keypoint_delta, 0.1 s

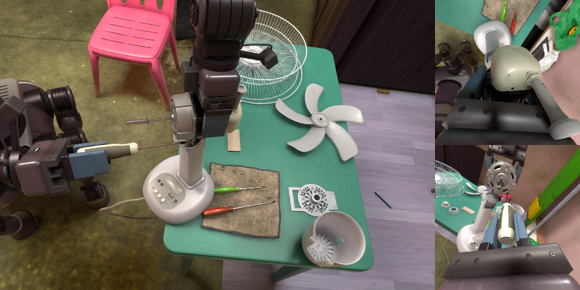R -149 423 216, 97 4 24, 21 -62 -76, 25. L 22 393 296, -4 97 -24, 24 -22 -94, 74. Camera 1447, 9 86 51, 99 -10 0

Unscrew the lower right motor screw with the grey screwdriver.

R499501503504475484495525514 L501498500493502508496498490
